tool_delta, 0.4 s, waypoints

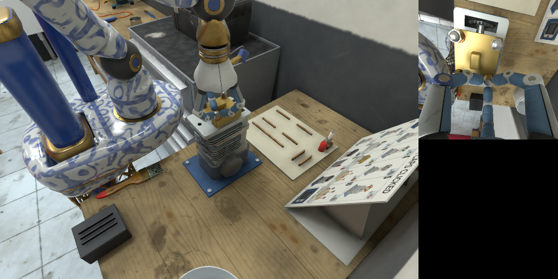R 1 363 419, 0 100 2, 26 1 -97, 18, tips 0 -17 132, 14 9 132, -15 8 132. Base. Camera 622, -3 73 68, 100 4 0

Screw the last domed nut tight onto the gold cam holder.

R500500499501500393501t500500500i500500500m500500500
